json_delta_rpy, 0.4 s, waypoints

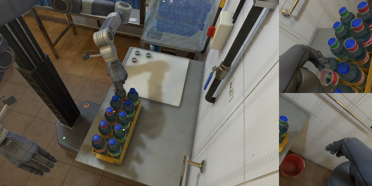R 400 -431 357, 0 0 -100, 100 0 0, 96, tips 15 -12 123, 21 106 124, 4 106 125, -13 107 122, -28 104 102. L 469 -14 263, -1 0 -100, -79 61 1, 30, tips 15 -24 124, 23 -69 125, 6 -69 125, -10 -43 56, -22 -42 51. Base. Camera 790 -457 995, -23 51 -83, 92 40 -1

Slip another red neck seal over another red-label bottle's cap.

{"right": {"position": {"x": 0.0, "y": 0.2, "z": 0.1}, "rotation": {"roll": 0.0, "pitch": -0.1, "yaw": 0.0}}, "left": {"position": {"x": 1.5, "y": -33.9, "z": 0.7}, "rotation": {"roll": -0.2, "pitch": -0.2, "yaw": -4.7}, "grip": 0.15, "thumb": {"thumb_x": 1.1, "thumb_y": -10.5, "thumb_z": -2.0}, "index": {"index_x": -0.4, "index_y": 5.6, "index_z": -1.2}, "middle": {"middle_x": 0.0, "middle_y": 5.2, "middle_z": -1.9}, "ring": {"ring_x": -0.1, "ring_y": -0.2, "ring_z": -0.1}, "little": {"little_x": 0.5, "little_y": 0.0, "little_z": -0.1}}, "base": {"forward": 0.0, "left": -0.1, "turn_left": 0.0}}
